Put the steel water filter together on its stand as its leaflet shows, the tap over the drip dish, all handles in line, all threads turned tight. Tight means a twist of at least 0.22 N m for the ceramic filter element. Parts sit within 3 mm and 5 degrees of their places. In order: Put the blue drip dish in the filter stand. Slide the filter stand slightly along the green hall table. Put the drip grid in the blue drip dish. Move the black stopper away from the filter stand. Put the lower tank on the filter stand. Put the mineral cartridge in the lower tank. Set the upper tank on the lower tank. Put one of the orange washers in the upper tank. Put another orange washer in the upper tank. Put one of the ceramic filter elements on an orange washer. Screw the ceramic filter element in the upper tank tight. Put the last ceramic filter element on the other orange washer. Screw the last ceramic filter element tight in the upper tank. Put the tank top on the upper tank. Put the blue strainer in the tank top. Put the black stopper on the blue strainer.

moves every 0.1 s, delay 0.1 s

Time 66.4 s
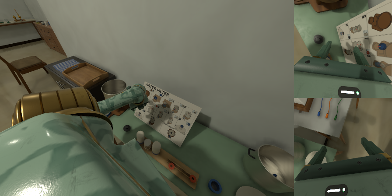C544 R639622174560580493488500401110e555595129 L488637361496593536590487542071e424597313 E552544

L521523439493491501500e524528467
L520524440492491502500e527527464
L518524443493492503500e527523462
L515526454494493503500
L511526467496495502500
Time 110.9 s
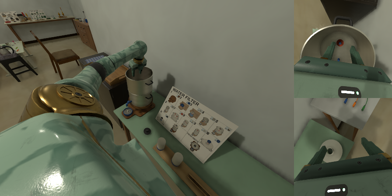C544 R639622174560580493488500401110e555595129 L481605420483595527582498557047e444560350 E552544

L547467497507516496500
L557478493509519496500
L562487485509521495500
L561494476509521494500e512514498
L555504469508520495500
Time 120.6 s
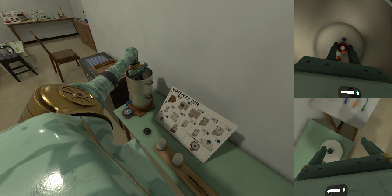C544 R639622174560580493488500401110e555595129 L489622407523595480434501425033e455570348 E552544

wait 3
L501500499
L503500498
L504500496
L504499496
L504499496
L504500496
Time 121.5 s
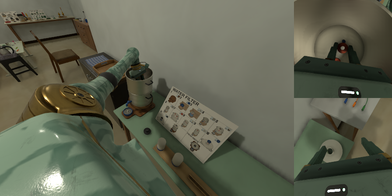C544 R639622174560580493488500401110e555595129 L491622405523595480434501425033e455571348 E552544

L504500496
L504500496
L504500496
L504499496
L504499496
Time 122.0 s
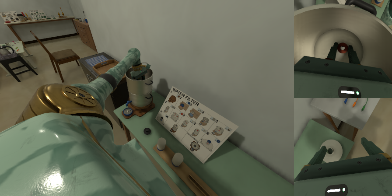C544 R639622174560580493488500401110e555595129 L493623403523595480434501425033e454573347 E552544

L504500496
L504500497
hold
L500501500
L499502500
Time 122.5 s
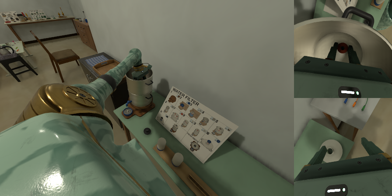C544 R639622174560580493488500401110e555595129 L495623402523595480434501425033e453574347 E552544

L499503500
L498503500
L499504500
L499506500
L499508500
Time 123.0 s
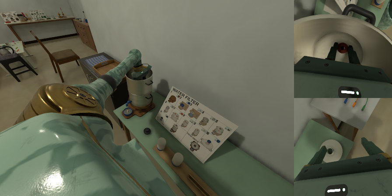C544 R639622174560580493488500401110e555595130 L495624402524595480434501425033e453574347 E552544

L500508500
L500507499
L500499500
hold
L500499500
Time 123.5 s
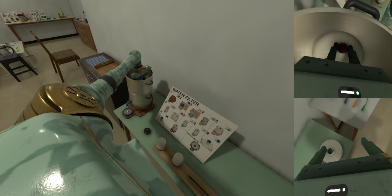C544 R639622174560580493488500401110e555595130 L495625402524595480434501425033e454574347 E552544

hold
hold
hold
L500500499499499499500
L500499500498498498500
L500499500496497496500
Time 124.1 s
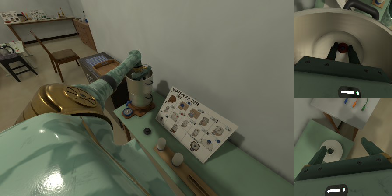C544 R639622174560580493488500401110e555595129 L495625402524595480434501425033e454574346 E552544

L500498500495496494500
L500498500494495493500
L499498500494494492500
L499499500495495492500
L499500500496496494500
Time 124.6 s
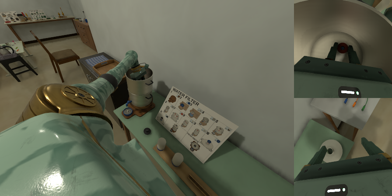C544 R639622174560580493488500401110e555595129 L495624402536589473441500420033e455573347 E552544

L500500500497497496500
L500499500498498497500
hold
hold
L499500500
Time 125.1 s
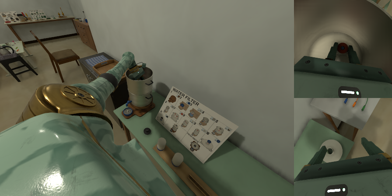C544 R639622174560580493488500401110e555595129 L495624402544585471445501417033e455572348 E552544

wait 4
L500500500
L500501500
L500502500
L500503500
L500504500
L500504500
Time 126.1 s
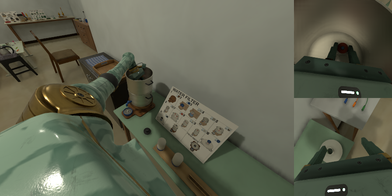C544 R639622174560580493488500401110e555595129 L495625402544585471445501417033e456572348 E552544

L500504500500499500500
L499503500
hold
hold
L500500500
